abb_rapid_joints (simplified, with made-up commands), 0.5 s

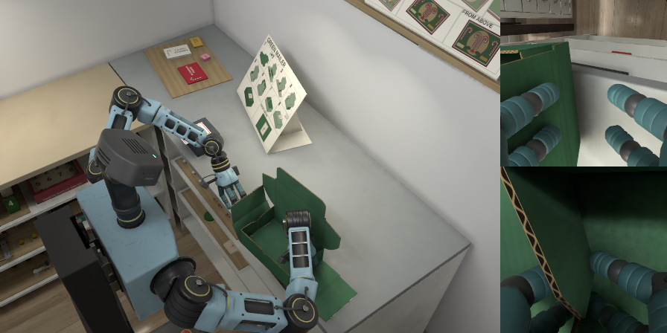R joints 58 33 -72 92 -123 97 138, 484 -161 17, 3 -17 -99, -11 98 -17, 0, tips 18 -4 131, 19 11 129, -19 7 130, -19 -9 130. L joints 106 59 -127 113 -59 42 121, 422 133 86, -1 -57 -82, 1 82 -57, 34, tips 18 25 131, 19 -26 131, -19 -26 131, -19 25 131. Torso joints 680. Base. Camera -97 -772 1394, 37 57 -73, 83 -56 -2
T_ROB_R: MoveAbsJ [58.3,32.5,-72.4,92.0,-123.1,97.2,138.2], v10, fine, tool0;
T_ROB_R: g_MoveTo 0.0;
T_ROB_R: Set_thumb [18.4,-3.7,130.8];
T_ROB_R: Set_index [18.6,11.2,128.8];
T_ROB_R: Set_middle [-18.6,6.5,129.8];
T_ROB_R: Set_ring [-18.6,-8.6,130.5];
T_ROB_L: MoveAbsJ [105.6,58.6,-126.7,112.9,-59.2,41.8,121.5], v10, fine, tool0;
T_ROB_L: g_MoveTo 34.4;
T_ROB_L: Set_thumb [18.3,25.0,130.9];
T_ROB_L: Set_index [18.6,-25.6,131.3];
T_ROB_L: Set_middle [-18.6,-25.7,131.0];
T_ROB_L: Set_ring [-18.6,25.4,130.9];
Set_torso [679.6];
Set_base [0.0,0.0,0.0];

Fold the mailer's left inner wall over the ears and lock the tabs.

T_ROB_R: MoveAbsJ [59.9,27.9,-76.5,89.6,-127.6,101.9,141.3], v40, fine, tool0;
T_ROB_R: Set_thumb [18.5,1.4,128.3];
T_ROB_R: Set_index [18.6,8.8,128.2];
T_ROB_R: Set_middle [-18.6,1.2,127.9];
T_ROB_R: Set_ring [-18.6,-1.2,127.4];
T_ROB_L: MoveAbsJ [105.6,58.6,-126.7,112.9,-59.1,41.9,121.4], v10, fine, tool0;
T_ROB_L: g_MoveTo 34.5;
T_ROB_L: Set_thumb [18.3,25.1,130.9];
T_ROB_L: Set_index [18.6,-25.5,131.4];
T_ROB_L: Set_middle [-18.6,-26.0,131.0];
T_ROB_L: Set_ring [-18.6,25.6,130.9];
Set_base [-0.1,-0.1,0.0];
